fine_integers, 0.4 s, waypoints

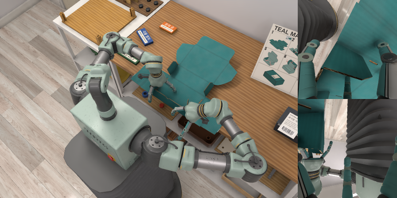R 289 -101 94, -33 75 -57, -92 -11 38, 141, tips 0 -115 124, 97 56 127, -7 4 146. L 394 96 12, 4 0 -100, 49 87 2, 142, tips 0 83 146, 71 -41 146, -71 -41 146. Base. Camera -248 -616 1346, 35 45 -83, 67 -74 -12
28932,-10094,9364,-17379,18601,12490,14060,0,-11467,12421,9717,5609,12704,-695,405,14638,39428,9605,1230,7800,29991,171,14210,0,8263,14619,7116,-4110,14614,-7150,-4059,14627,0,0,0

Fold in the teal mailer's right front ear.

26064,-7098,9472,-17394,18534,12496,13798,0,-10935,12700,9686,5583,12715,-643,426,14690,39408,9785,113,8049,30300,29,13393,0,7458,14870,7004,-4170,14686,-6324,-3298,15037,-23,38,6
